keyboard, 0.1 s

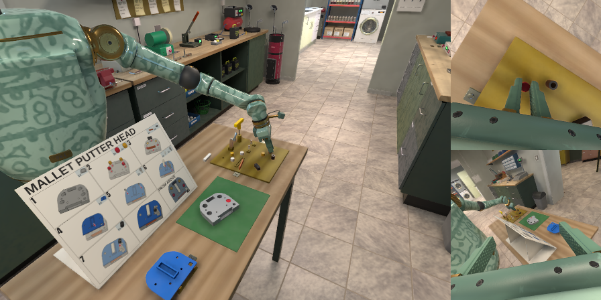R -590 191 276, 86 26 43, 40 14 -90, 110. L 190 599 902, 36 93 -7, -18 0 -98, 15. Base. Camera 622, -1 56 83, 100 1 0

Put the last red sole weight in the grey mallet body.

L> r8 x3
